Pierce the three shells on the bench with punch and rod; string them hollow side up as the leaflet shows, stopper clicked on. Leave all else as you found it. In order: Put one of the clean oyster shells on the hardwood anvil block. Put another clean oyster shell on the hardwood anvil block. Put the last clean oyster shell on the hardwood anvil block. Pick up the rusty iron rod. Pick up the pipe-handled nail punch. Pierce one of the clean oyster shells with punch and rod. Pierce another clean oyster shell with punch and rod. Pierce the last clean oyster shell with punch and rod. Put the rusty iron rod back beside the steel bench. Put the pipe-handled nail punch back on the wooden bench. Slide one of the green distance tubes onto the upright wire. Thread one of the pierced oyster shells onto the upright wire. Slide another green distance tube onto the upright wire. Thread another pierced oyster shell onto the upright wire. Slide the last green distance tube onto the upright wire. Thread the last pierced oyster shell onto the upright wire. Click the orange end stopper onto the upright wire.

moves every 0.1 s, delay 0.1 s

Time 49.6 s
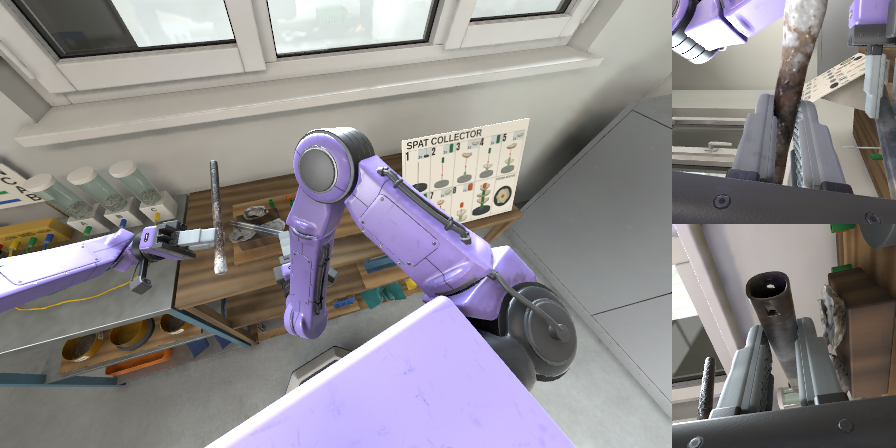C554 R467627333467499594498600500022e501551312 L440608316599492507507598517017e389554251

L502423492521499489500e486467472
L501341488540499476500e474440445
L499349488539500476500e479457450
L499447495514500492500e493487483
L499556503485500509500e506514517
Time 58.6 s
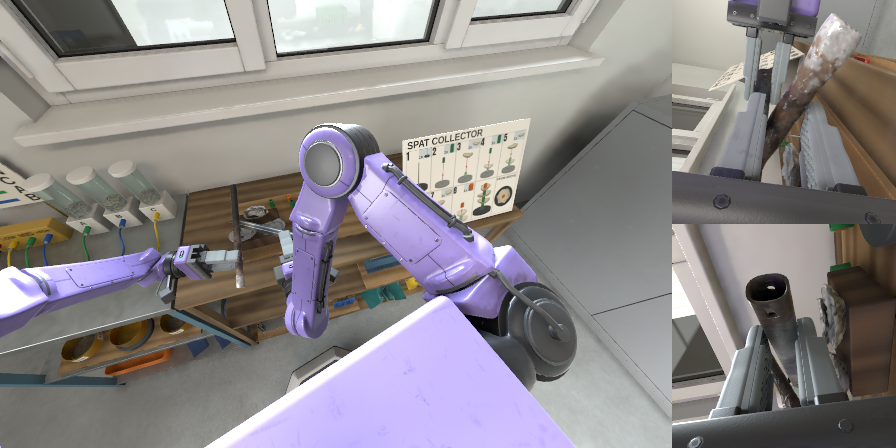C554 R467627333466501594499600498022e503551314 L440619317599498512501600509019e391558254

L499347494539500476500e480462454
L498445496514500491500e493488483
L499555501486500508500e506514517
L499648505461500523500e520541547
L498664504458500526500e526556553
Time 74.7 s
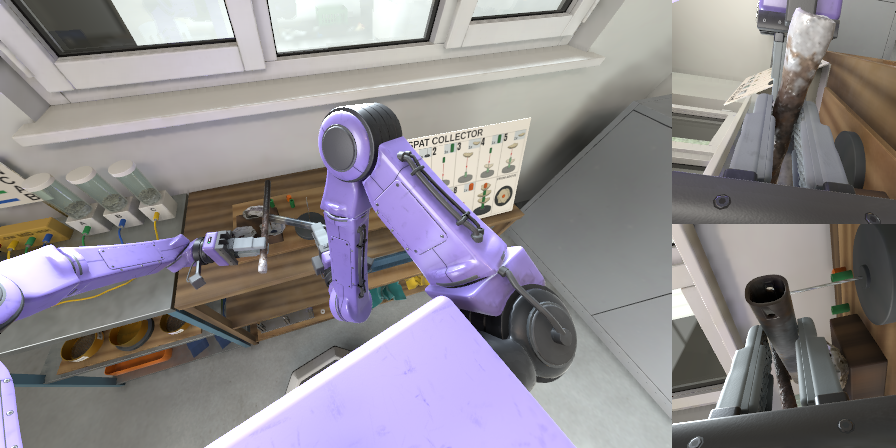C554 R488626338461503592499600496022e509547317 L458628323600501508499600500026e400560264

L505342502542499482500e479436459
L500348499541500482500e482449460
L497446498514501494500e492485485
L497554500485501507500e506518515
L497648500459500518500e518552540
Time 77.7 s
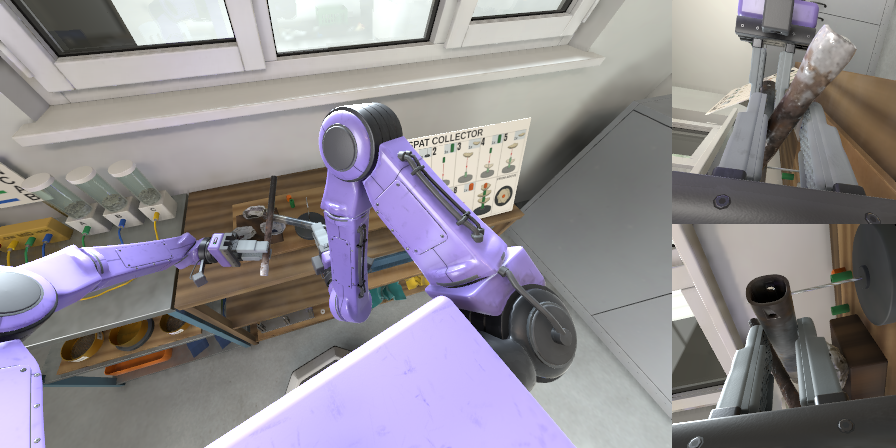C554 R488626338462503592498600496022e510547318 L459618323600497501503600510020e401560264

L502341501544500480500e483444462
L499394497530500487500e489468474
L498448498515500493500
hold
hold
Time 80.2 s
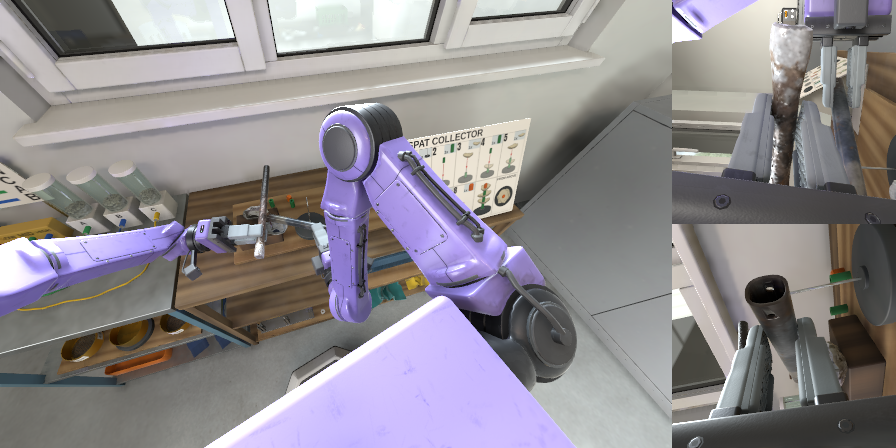C554 R488627338462503592499600496022e509547318 L459595324599486503512594532017e398549258

L496423497521501490500
hold
L499493500502501498500
hold
hold
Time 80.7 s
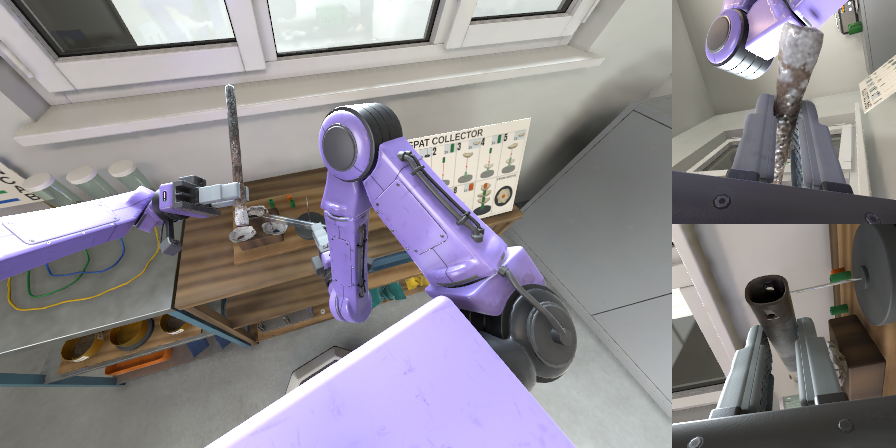C554 R488627338462503592499600496022e510547318 L458576323597477499521585548017e395544253

hold
R500489499 L489498513500497500500
R498481501 L477498527498495499500
R490478508 L467498537496494499500
R481484515501501501500e517485504 L468498535496494499500
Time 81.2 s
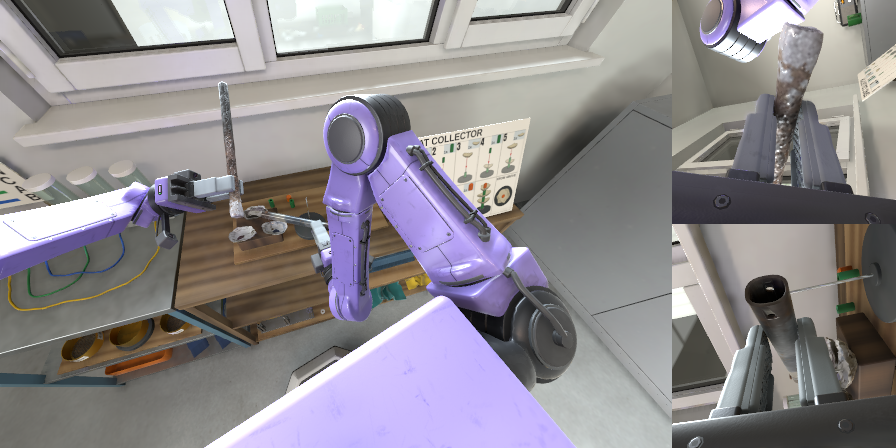C554 R487622339462503592499600496022e513541318 L452575331597477504519587546017e395549255

R473491521 L478498524
R470496524500501501500 L490498511500497499500
R470501523500501501500
R473505520
R483511512
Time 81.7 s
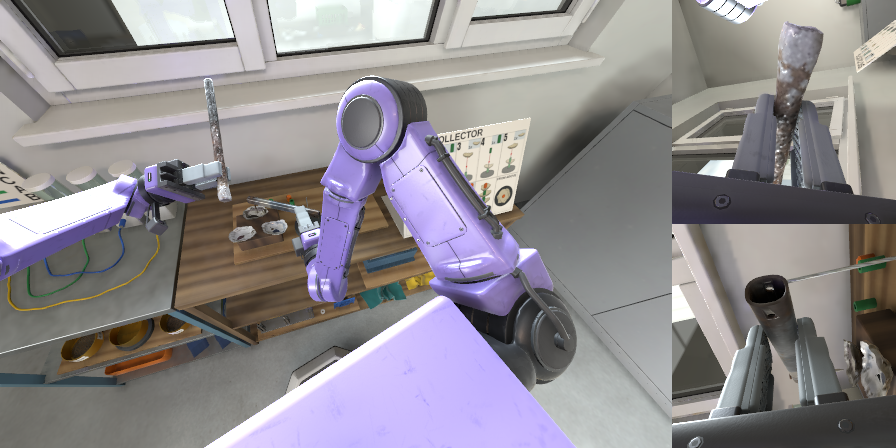C554 R474620349464503593498600497022e515540318 L446575338597476509518588544017e395552257

R492515506500500500500
R499515501
R500511499e496512504 L501498499
hold
R501502499
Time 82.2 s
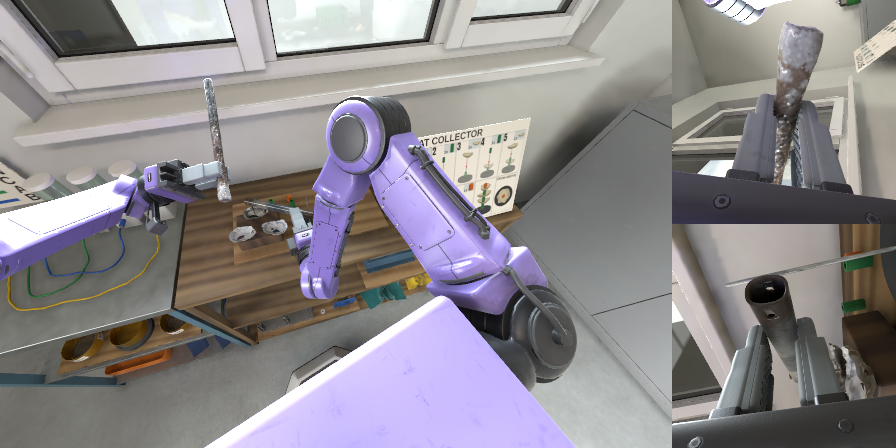C554 R472626351464503593498600497022e512546319 L446575337597476509518588544017e395552257

hold
hold
hold
L500552500487500509500e506509510
L499609500472501518500e514524521
L497669497456500527500e522549533
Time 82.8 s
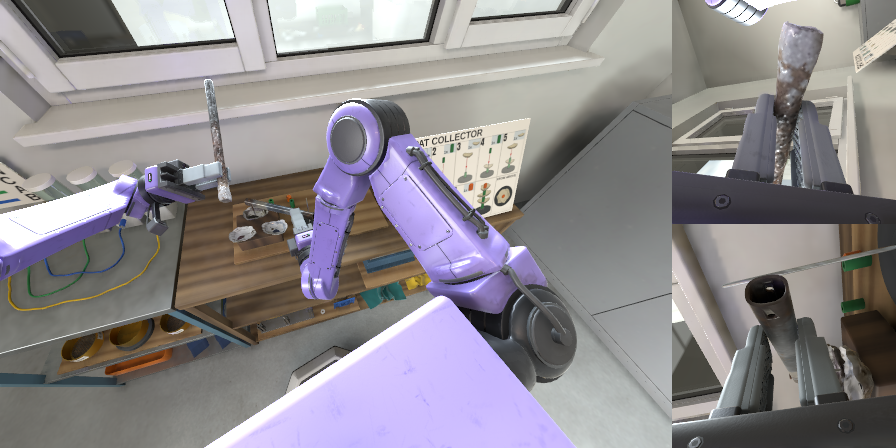C554 R472626351464502593498600497022e512546320 L446585338598483510512592536017e397556260

L495669495457500528500e528559532
L501559497486500511500
L507423503521499489500
L506342505539499475500e477443470
L500348501539500476500e482456472
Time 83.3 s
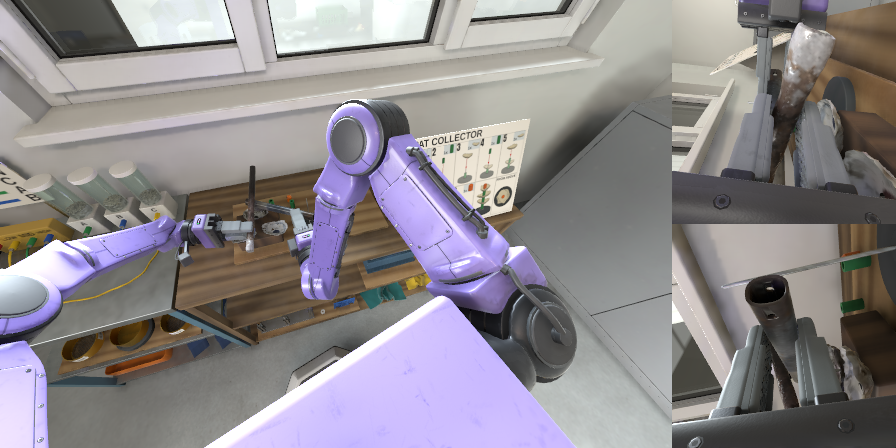C554 R472627351464502593498600496022e512546319 L447611338599499512499599514020e398559262

L497446498515500492500e494486491
L497556499486500509500e506516511
L496651497461500523500e519547529
L495666495457500526500e526561531
L501558497486500510500e510519511
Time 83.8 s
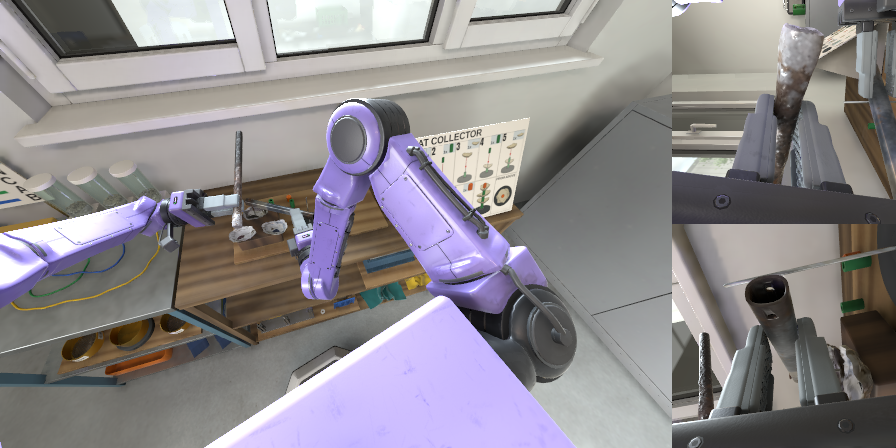C554 R472626351464503593498600497022e512546320 L445616337599504511496600508017e402567266

L507422503521499489500e489468486
L506341506540499475500e477442469
L501347502539500476500e480456471
L497445498514500491500e492486489
L497555498485500509500e506514510
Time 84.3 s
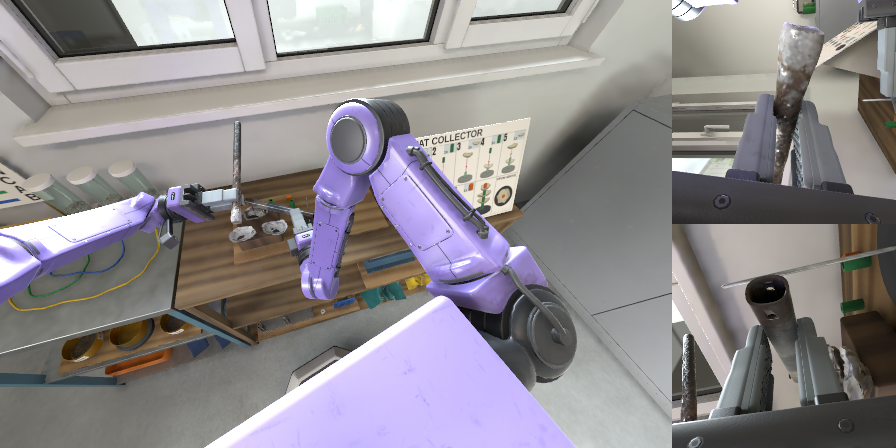C554 R472626351464503593498600497022e512546320 L446584338598483510512592537017e396554259

L496650497460500523500e520545528
L495665495457500526500e526560530
L501557497486500510500e508521511
L506422503521499489500e489467485
L506340506540499476500e478441471
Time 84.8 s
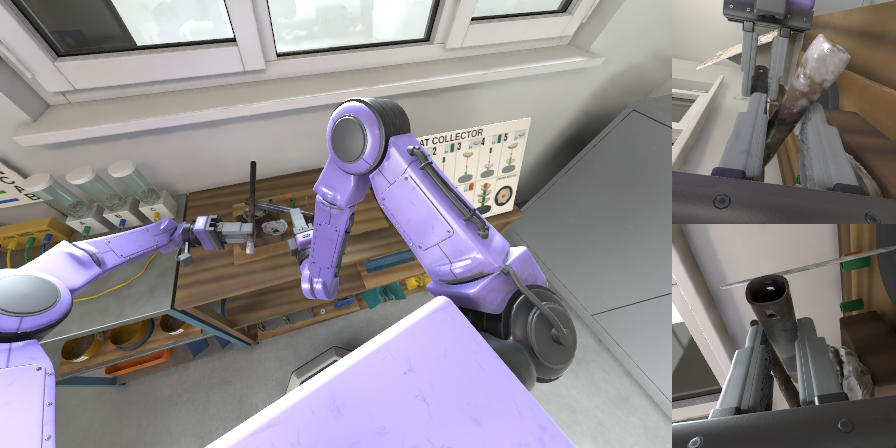C554 R472626351464503593498600496022e512545319 L446625336599509511491600502021e401564265

L501347501539500476500e481455472
L498444498515500492500e492485489
L496554498486500509500e505515510
L495649497462500523500e519546528
L495665495458500526500e526561531
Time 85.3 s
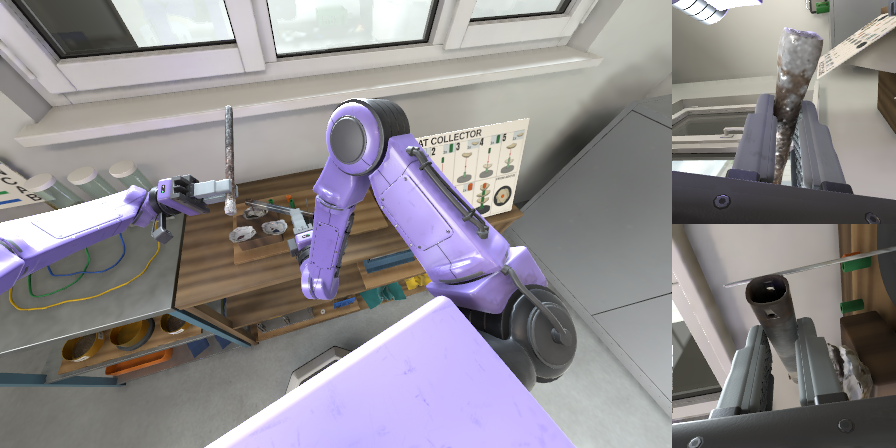C554 R472626351464503593499600496022e512546320 L446600338599494511504597522017e399560264

L501557497487500510500e510519512
L507422503521499489500e489468486
L506339506539499476500e477441471
L501346502538500476500e480456471
L497444498515500491500e492486489
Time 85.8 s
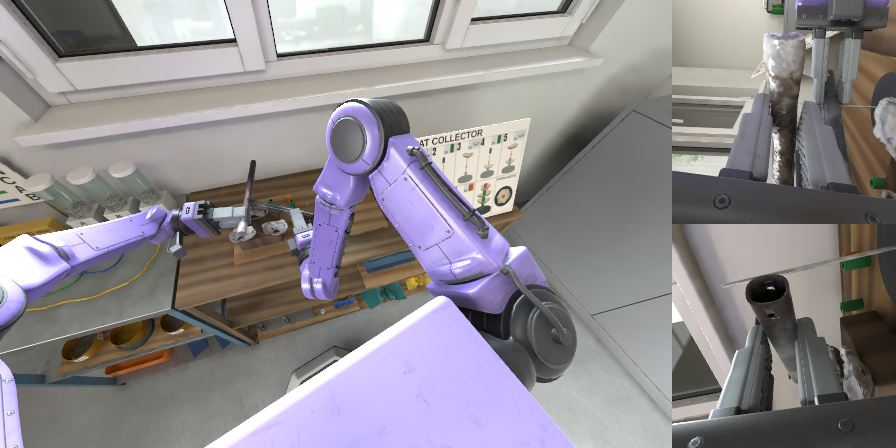C554 R472626351464503593498600497022e512546319 L447595338599490511507596526017e397555260

L497554498487500508500e506516511
L496648497462500523500e519545528
L495664495458500527500e526559531
L501556497486500510500e509519511
L506422503521499489500e489468486
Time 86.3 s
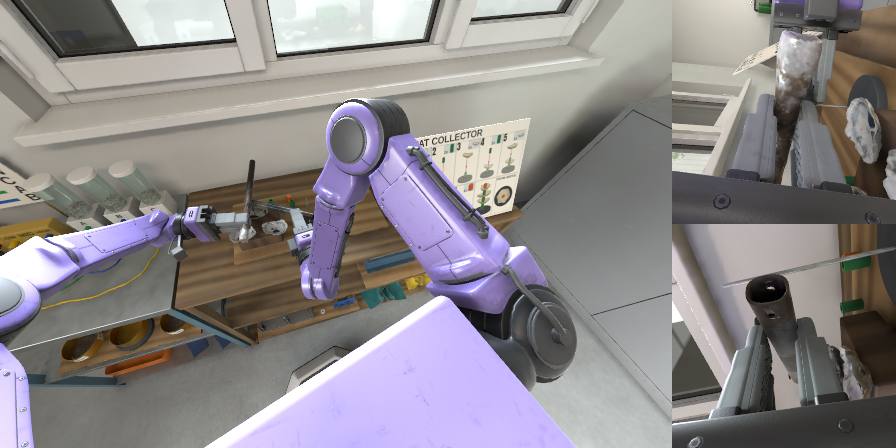C554 R472627351464503593498600496022e512546319 L445629337599511510489599498027e403570267

L506340506539499476500e477441470
R500499499501500499500 L501337502540500475500e480453470
L498390498529500483500e488474480
L497446497
hold
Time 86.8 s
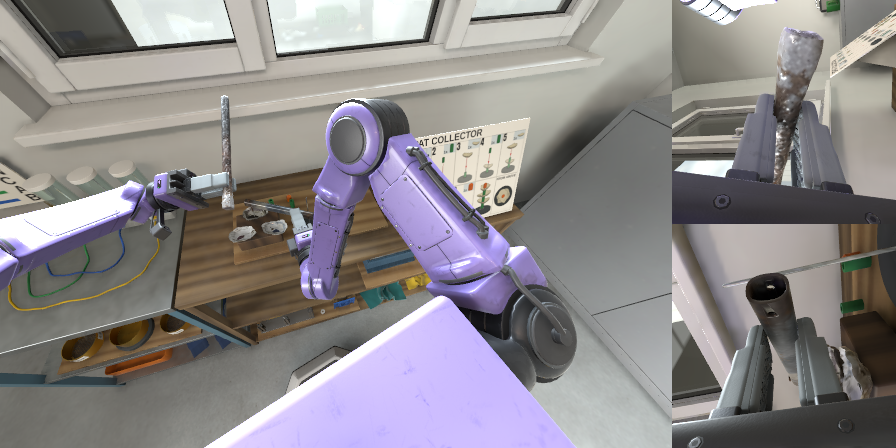C554 R472626351464503593499600497022e512546320 L446577338597479509516590542017e395552258

hold
hold
L501496499502500499500
hold
hold
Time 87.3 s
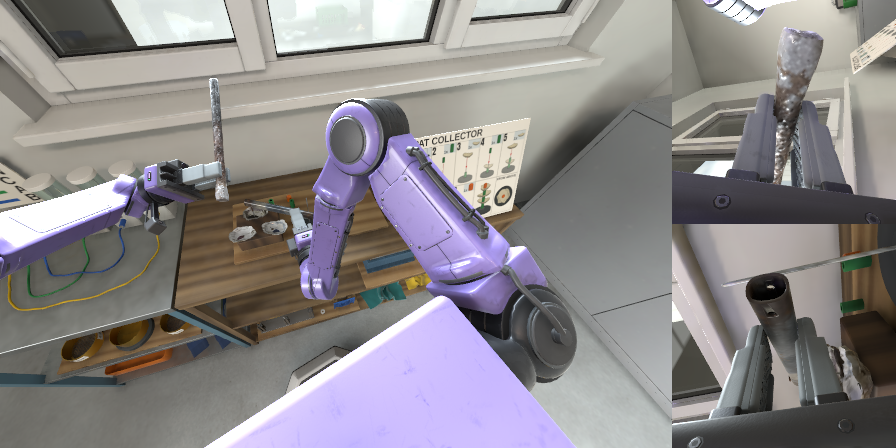C554 R472626351464503593499600497022e512546319 L446576338597477508517589543017e395552257

R501501500 L501498499502500500500
hold
hold
R500501499 L500499500
hold
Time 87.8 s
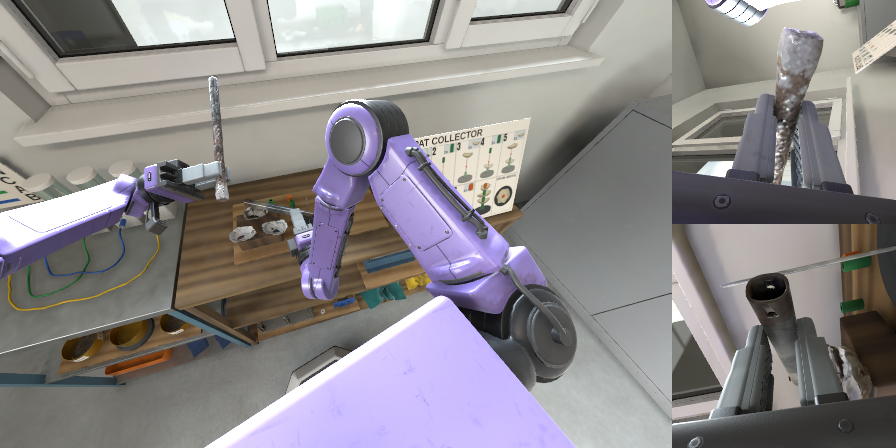C554 R472627351464502593498600497022e512546319 L446575338597477508518588543017e395552257

hold
hold
R500498500503501498500 L501498499501498498500
R500496500505502496500 L500498499501496497500
R500498500505503496500 L500499499500496497500
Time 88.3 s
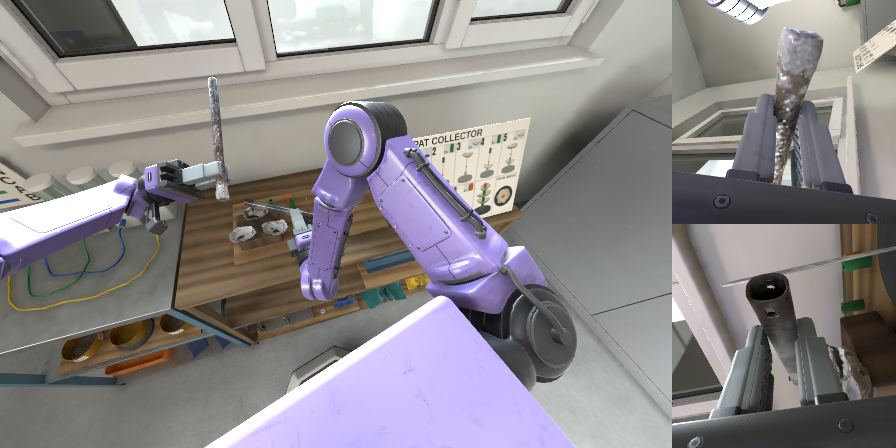C554 R472626351465500594500600500022e511547319 L446575338596475510518588544017e395552256

R500501499 L500499499
R500503499
hold
hold
hold
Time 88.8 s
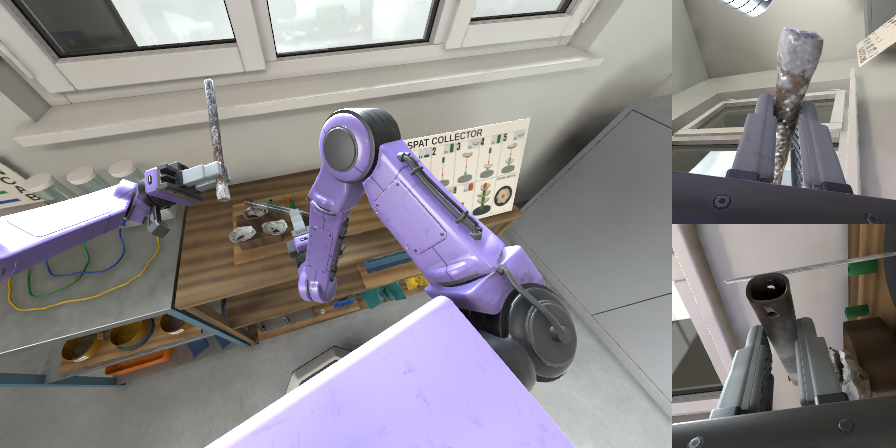C554 R472626351466498594500600503022e509548319 L446575338596474512518588543017e394552256

R500501500 L500551500488500509500
L499608500474499519500e512520519
L497668497458499528500e522542533
L496669496457499528500e528555535
L501559498486500510500e512517513
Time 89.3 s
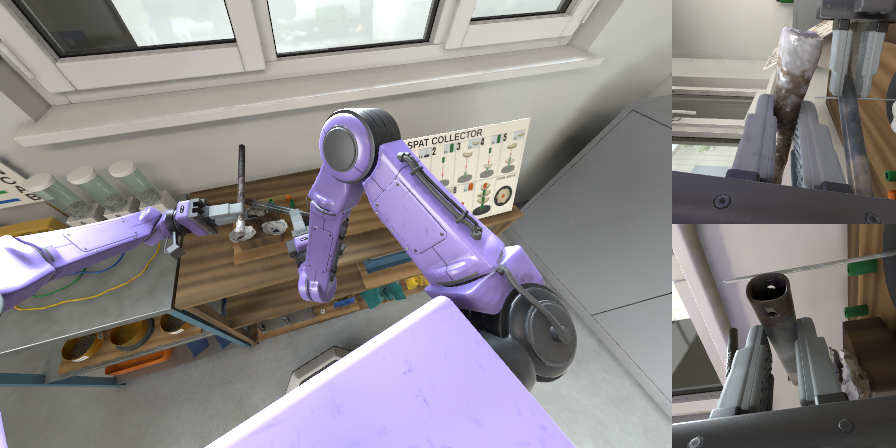C554 R472627351466498594500600502022e509548319 L445623337598508516492600502019e401565265

L507424502521499489500
L504341504540499476500
L500348499537500476500e479458468
L496445497513501492500e493486488
L497556499485500509500e507514512
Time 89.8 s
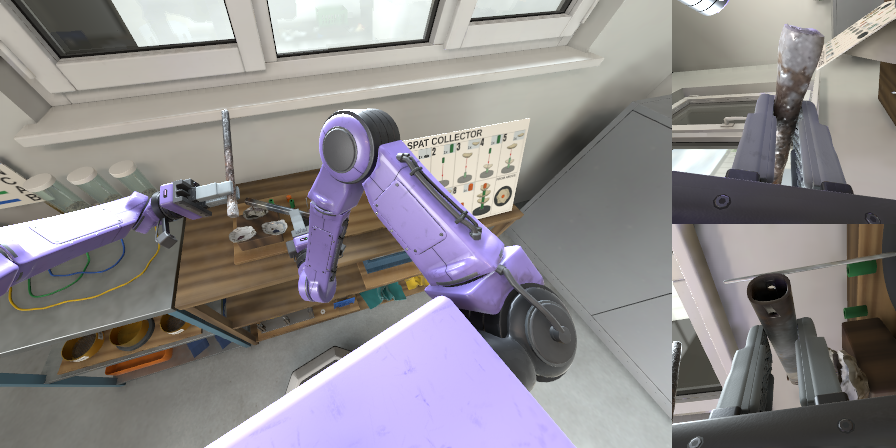C554 R472627351467498594501600502022e509549319 L446583338597481515512592537016e395552258

L497651500461500523500e520545531
L496667498457499526500e527559536
L501558498486500510500e510519513
L506422502521499489500e489469485
L505340503540499475500e476445467
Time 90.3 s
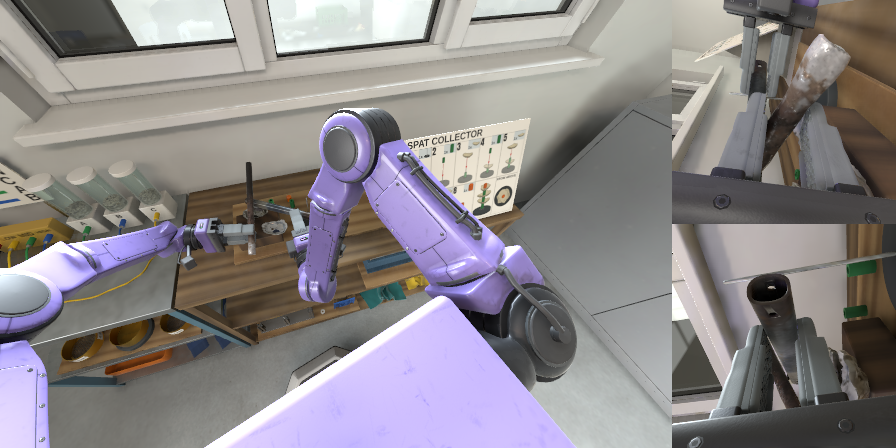C554 R472627351466498594501600502022e510548319 L446625337598509516491600502021e402567266

L500347499539500476500e479458468
L497444497515500491500e492486488
L497555499486500509500e505515511
L497650500461500523500e521544532
L496666498458500526500e528558535
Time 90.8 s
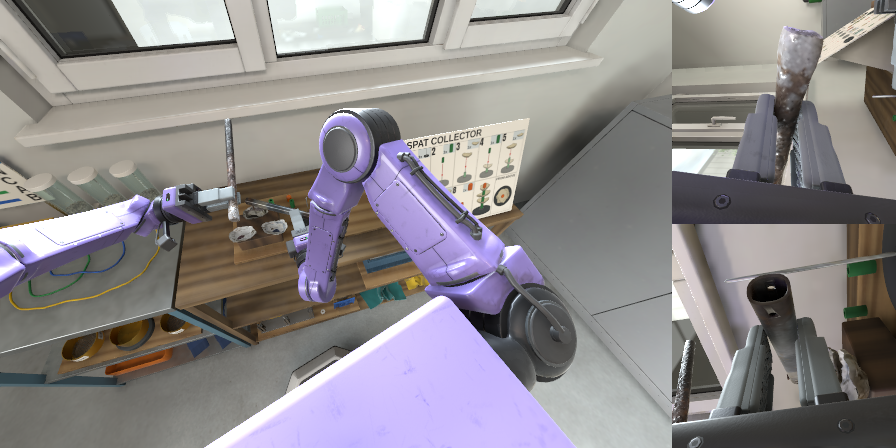C554 R472627351467498594501600502022e509548319 L446607338599498516500599515016e398558262

L501558499487500510500
L506422502522499489500
L504340504540499475500e476444466
L499346499539500476500e480456468
L497443498515500492500e493485488
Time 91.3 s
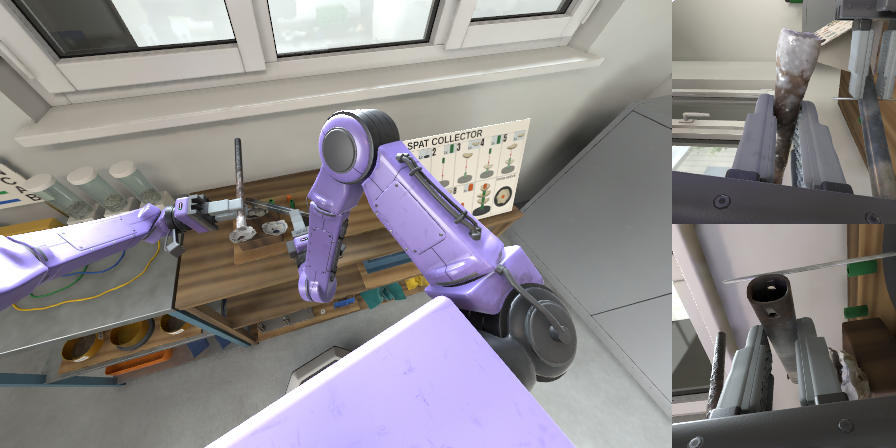C554 R472627351467498594501600503022e509549319 L446589338598484515510594532016e396553259

L497554499486500509500e506514511
L497650499461500523500e519546531
L496666497457499526500e527558536
L502557499487499510500e510518513
L506421503521499489500e489468484
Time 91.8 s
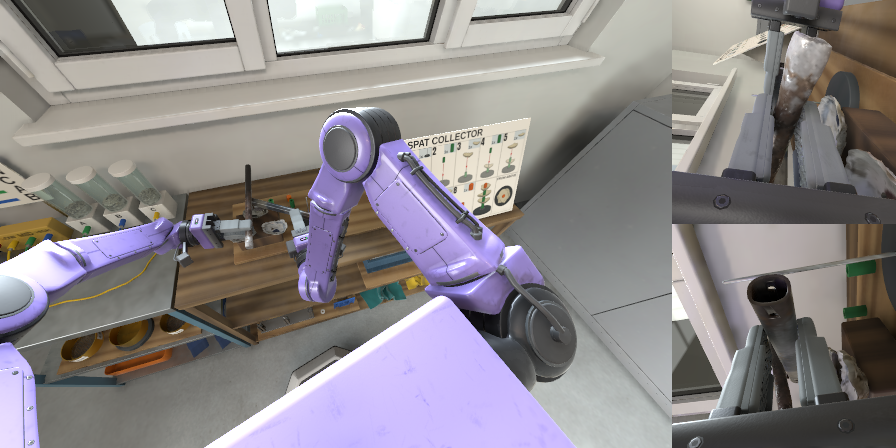C554 R472627351467498594501600502022e510548319 L446630337598511515489599498028e402567266

L505339504539499476500e477443468
L499346499538500476500e480457469
L497444497515500492500e491486487
L497554499486501509500e506515511
L497649499462500523500e520543531
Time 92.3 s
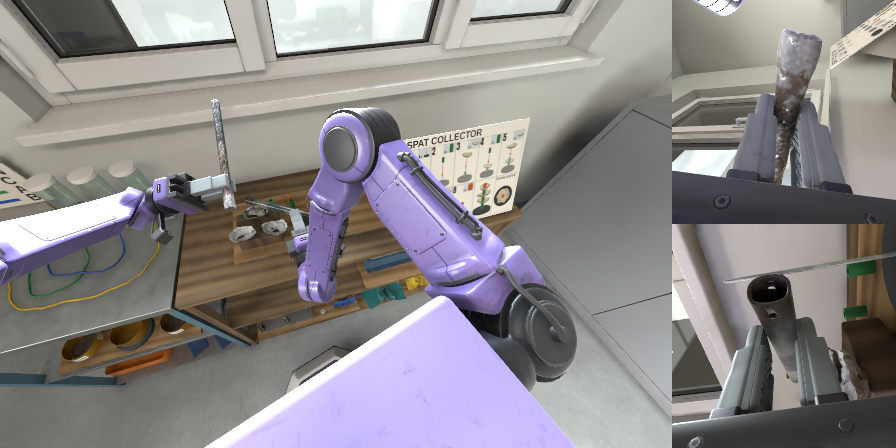C554 R472627351467498594501600502022e509548319 L446587338598484515510594534016e395552258

L496665498457500526500e527559535
L501557498487499510500e509518512
L506421503521499489500e490468485
L505338504540499476500e477442468
L500337500540500475500e479455467
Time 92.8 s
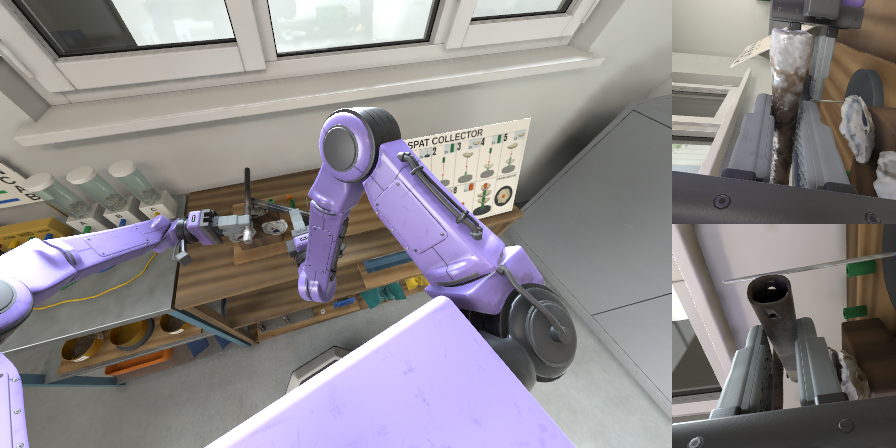C554 R472627351467498594501600502022e509548319 L447603338598493517503598521017e398557261

L497390496528500483500e486476478
L497446497514501491500
hold
hold
hold
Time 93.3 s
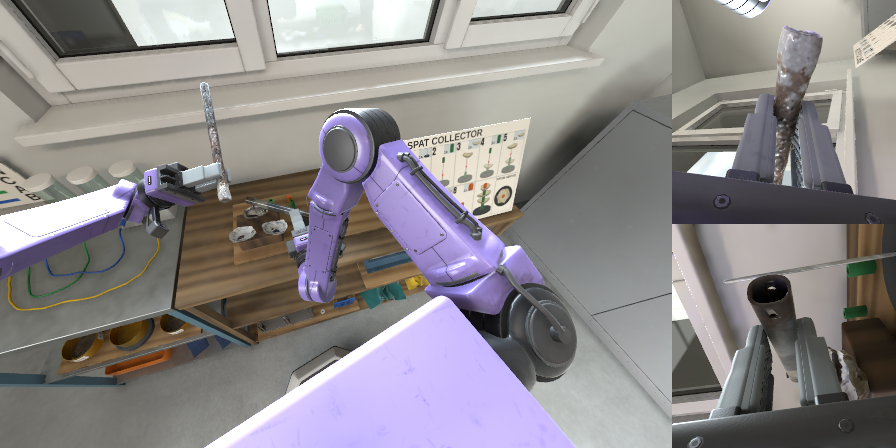C554 R472627351467498594501600502022e509548319 L446576337596475512518589542017e395551256

hold
L500497499502499500500
hold
L500498500502500500500
L501498499
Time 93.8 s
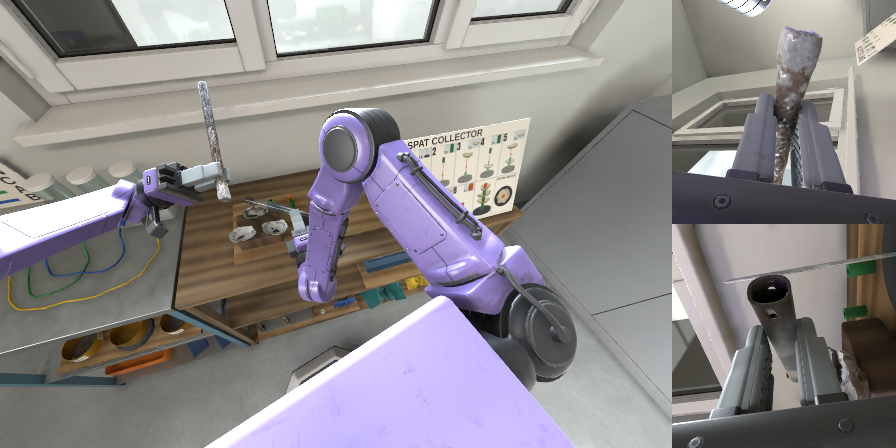C554 R472627351467498594501600502022e509548319 L446575337596475513517588543017e394551255

hold
hold
hold
hold
hold
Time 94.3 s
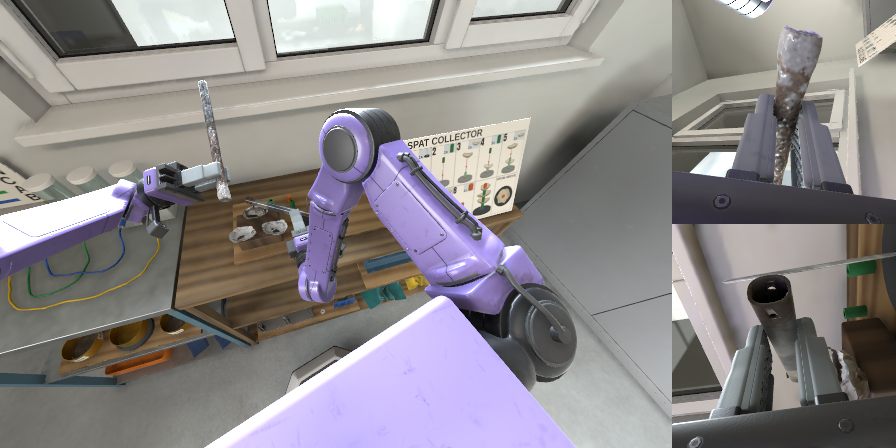C554 R472627351467498594501600502022e509548319 L446575337596475512518588544017e394551256

R501497499499498500500 L501499502503503502500
R501495499499497500500e506495502 L501499504504506503500
R501497499499497500500 L502499504503506503500
R501501500
R501503500 L501499500
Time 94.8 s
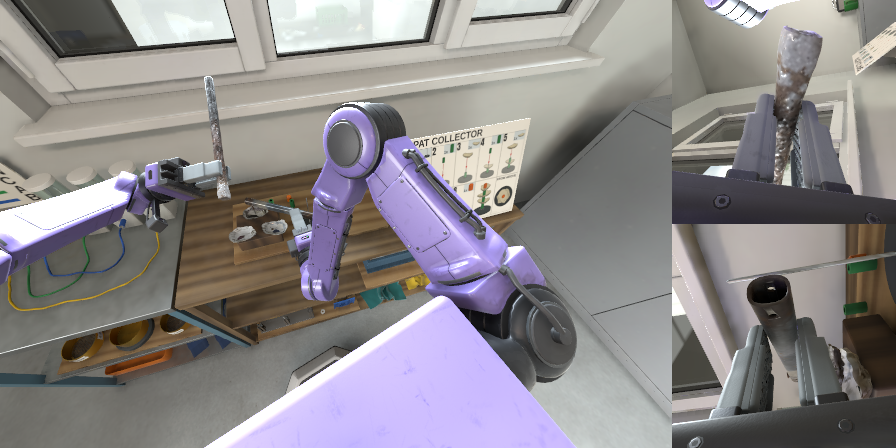C554 R472626351464500593501600501021e511547319 L446576338597478506518588544017e396553258

hold
hold
hold
hold
L501552500487501508500
L500609499472501518500e512528519
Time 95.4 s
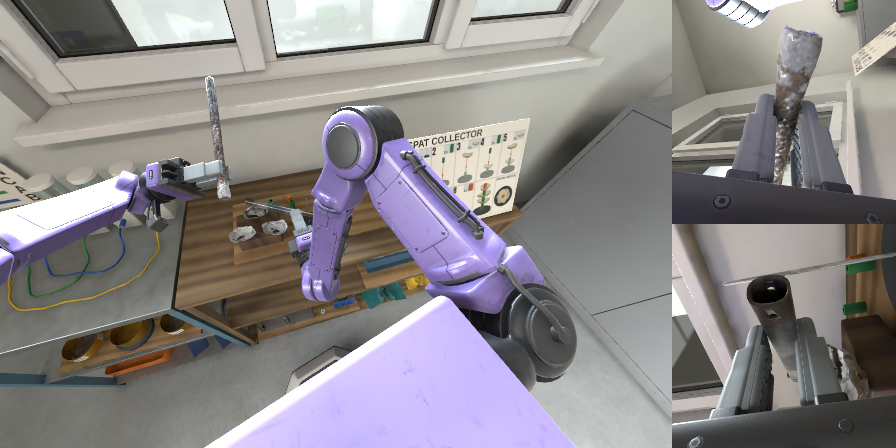C554 R472627351464499593500600501021e510548320 L446576339597478506517588544017e397554259

L498669493456500527500e520549529
Re500500500 L495669489457500528500e525558528
L499559494486500510500e509519510
R500500499 L504424505521500489500e490471488
L505342510539499475500e479444474
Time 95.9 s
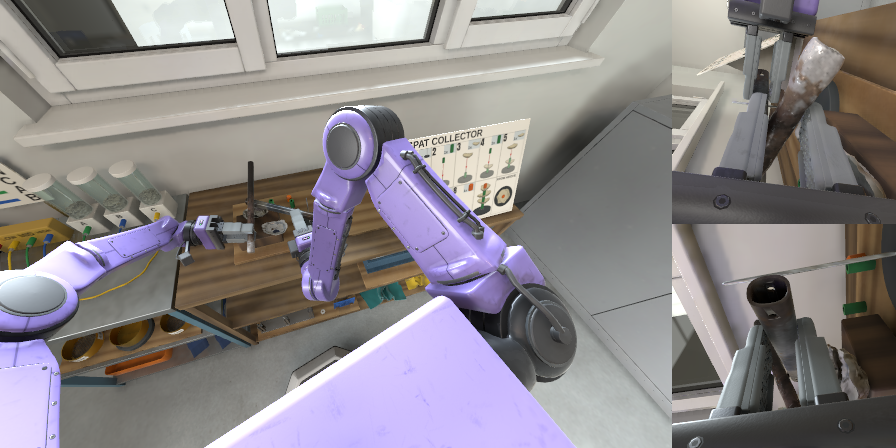C554 R472627351464499593500600501021e511548320 L446625337599508508491600503020e402566266

L503349505539500476500e483456475
L500447499514500491500e494485491
L498556498485500509500e506516511
L496651493460500524500e516547525
L494665489457500527500e522560527
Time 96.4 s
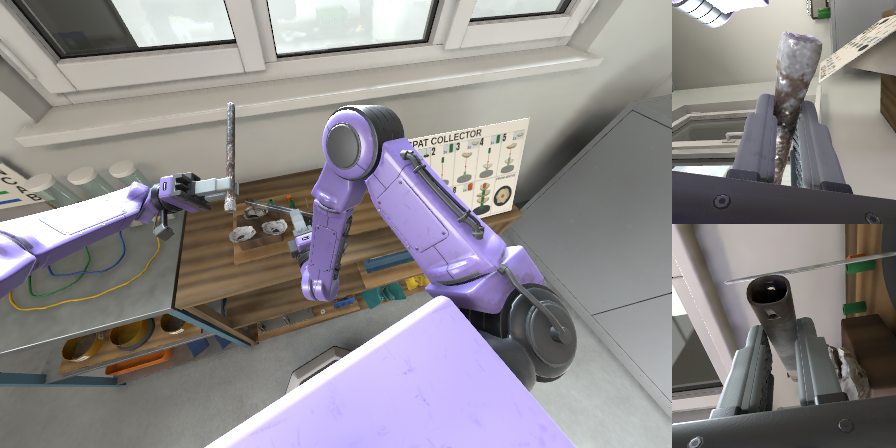C554 R472627351464499593501600501021e510548320 L446600339599493509505597523017e400562265

L499558494486500510500e508519510
L504423505522499489500e489470488
L506342510540499475500e480444475
L503348505539500476500e483456476
L500445499515500492500e494484491
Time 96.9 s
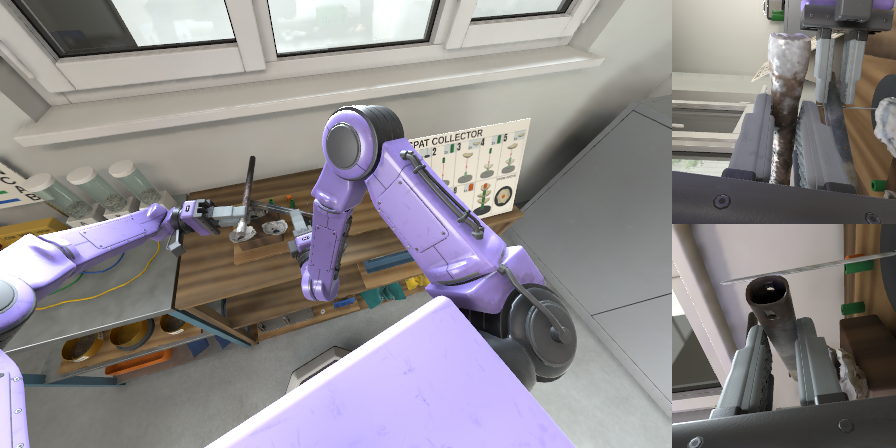C554 R472627351464499593501600501021e511548319 L447595339599490508508596527017e398556261

L499555498486500509500e505516509
L496650493461500523500e518547526
Re500499500 L494665489457500526500e524560527
L499558494486500510500e509518510
L504421506522499489500e489469487
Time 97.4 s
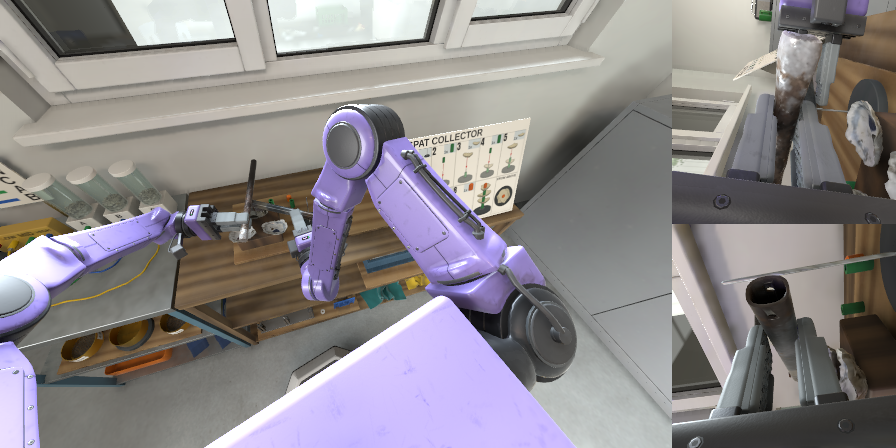C554 R472627351464500593501600501022e511547319 L445629336599511507489599496026e404571267

L506341510541499475500e479444474
L502347505540500476500e483455475
L500444499516500492500
L499554498487500509500
L496649494462500524500e517547526
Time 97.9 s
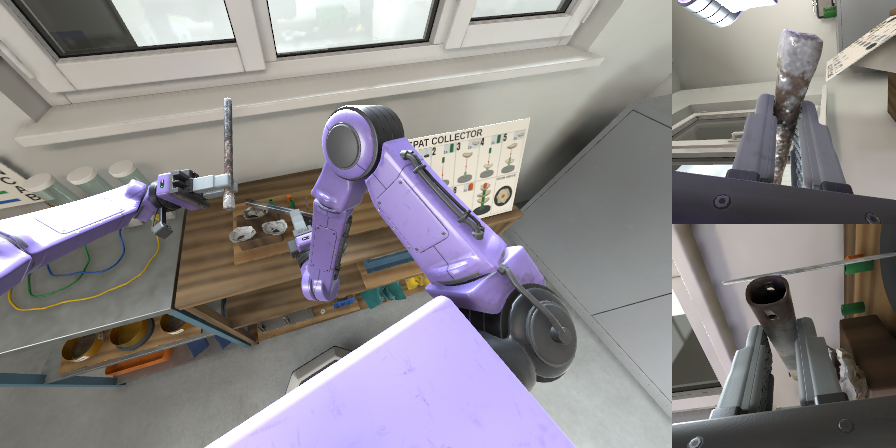C554 R472627351464499593501600501021e510548320 L446584339598484507513592537017e397555261

L494665490457500526500e525559528
L499557495486500510500
L505422505522499489500
L505341510540499477500e480441475
L502346505539500477500e484453476
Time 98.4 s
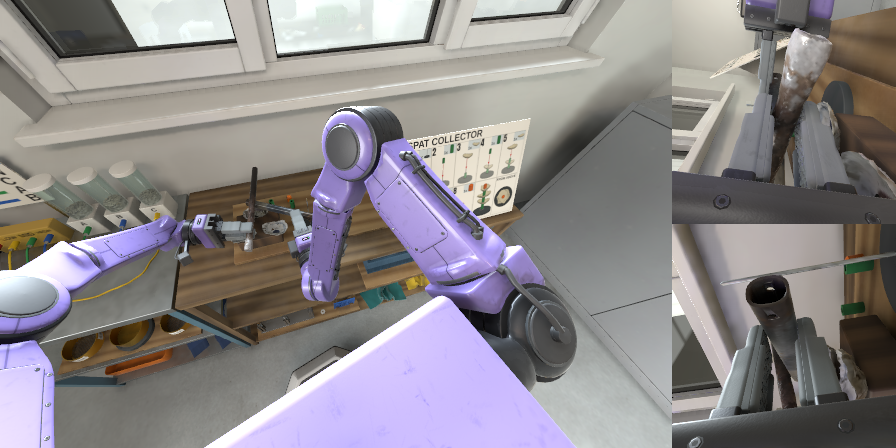C554 R472627351464500593501600501021e511548319 L446620337600504509495600507020e401567266

L500443500515500492500e495483491
L499553498487500509500e505515509
L496649493462500523500e516547524
Re500499500 L494664489458500526500e523560527
L499556495486500510500e508519510
